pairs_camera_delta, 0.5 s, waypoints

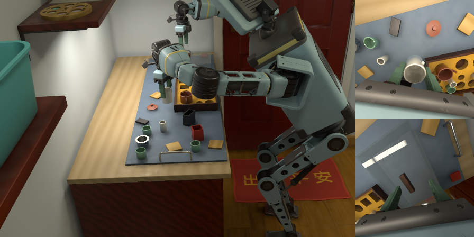R 35 -417 2192, 8 85 52, 34 -51 79, 72. L -51 -115 1739, 7 85 52, 46 -49 74, 48. Base. Camera 931, -7 -85 -52

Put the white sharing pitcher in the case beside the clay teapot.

R: position x=+0 y=-1 z=+0 rotation rx=+0.0 ry=+0.0 rz=+0.1 | L: position x=+57 y=-90 z=+99 rotation rx=+2.1 ry=+26.9 rz=+16.2 grip=-10 | base forward=+0 left=+0 turn_left=+0.0
